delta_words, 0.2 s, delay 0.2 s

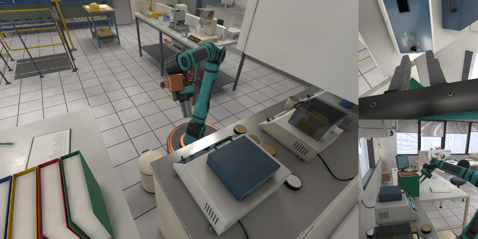R 55 498 586, 25 77 -59, 45 -63 -63, 26. Camera 1657, 2 67 74, 100 -4 0

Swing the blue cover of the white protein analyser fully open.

R right 100 down 8 near 41 tipnear 1 ccw 1 tipright 6
